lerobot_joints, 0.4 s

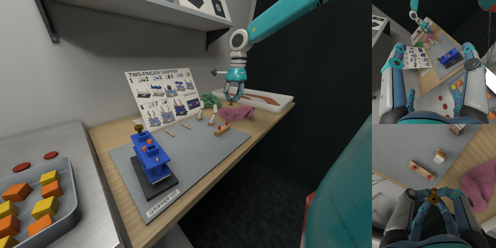R joints 88 91 -115 86 -68 61 -76, 410 -576 1022, -1 1 -100, -20 -98 -1, 18, tips 0 -16 123, 16 0 123, 0 16 123, -16 0 122. L joints 51 42 -16 111 -75 77 -114, 419 93 1265, 0 -89 -46, -100 -1 0, 126, tips 0 73 123, 73 0 123, 0 -73 123, -73 0 123. Torso joints 559. Base. Head -42 28. Camera 144 -61 1181, 66 -59 -47, -67 -74 0
{"right_j1.pos": 88.3, "right_j2.pos": 91.2, "right_j3.pos": -115.1, "right_j4.pos": 85.6, "right_j5.pos": -68.4, "right_j6.pos": 61.4, "right_j7.pos": -76.3, "right_grip.pos": 14, "right_thumb_x.pos": 0.0, "right_thumb_y.pos": -15.8, "right_thumb_z.pos": 122.8, "right_index_x.pos": 15.9, "right_index_y.pos": 0.0, "right_index_z.pos": 122.6, "right_middle_x.pos": 0.0, "right_middle_y.pos": 15.7, "right_middle_z.pos": 122.9, "right_ring_x.pos": -15.6, "right_ring_y.pos": 0.0, "right_ring_z.pos": 122.4, "left_j1.pos": 51.4, "left_j2.pos": 42.4, "left_j3.pos": -15.6, "left_j4.pos": 111.0, "left_j5.pos": -75.1, "left_j6.pos": 76.7, "left_j7.pos": -113.7, "left_grip.pos": 100, "left_thumb_x.pos": 0.0, "left_thumb_y.pos": 72.7, "left_thumb_z.pos": 123.1, "left_index_x.pos": 72.8, "left_index_y.pos": 0.0, "left_index_z.pos": 123.1, "left_middle_x.pos": 0.0, "left_middle_y.pos": -72.8, "left_middle_z.pos": 123.1, "left_ring_x.pos": -72.8, "left_ring_y.pos": 0.0, "left_ring_z.pos": 123.1, "t1.pos": 558.9, "forward.pos": 0.0, "left.pos": 0.0, "turn_left.pos": 0.0, "pan.pos": -42.0, "tilt.pos": 27.9}

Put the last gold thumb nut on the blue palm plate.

{"right_j1.pos": 93.9, "right_j2.pos": 92.6, "right_j3.pos": -115.6, "right_j4.pos": 99.4, "right_j5.pos": -74.7, "right_j6.pos": 62.4, "right_j7.pos": -87.8, "right_grip.pos": 3, "right_thumb_x.pos": 0.0, "right_thumb_y.pos": -2.7, "right_thumb_z.pos": 115.8, "right_index_x.pos": -2.9, "right_index_y.pos": 0.0, "right_index_z.pos": 112.4, "right_middle_x.pos": 0.0, "right_middle_y.pos": -3.6, "right_middle_z.pos": 112.5, "right_ring_x.pos": 2.5, "right_ring_y.pos": 0.0, "right_ring_z.pos": 112.3, "left_j1.pos": 51.6, "left_j2.pos": 42.5, "left_j3.pos": -15.5, "left_j4.pos": 111.0, "left_j5.pos": -75.0, "left_j6.pos": 76.8, "left_j7.pos": -113.5, "left_grip.pos": 100, "left_thumb_x.pos": 0.0, "left_thumb_y.pos": 72.7, "left_thumb_z.pos": 123.1, "left_index_x.pos": 72.8, "left_index_y.pos": 0.0, "left_index_z.pos": 123.1, "left_middle_x.pos": 0.0, "left_middle_y.pos": -72.8, "left_middle_z.pos": 123.1, "left_ring_x.pos": -72.8, "left_ring_y.pos": 0.0, "left_ring_z.pos": 123.1, "t1.pos": 556.8, "forward.pos": 0.1, "left.pos": 0.0, "turn_left.pos": 0.0, "pan.pos": -42.0, "tilt.pos": 27.9}
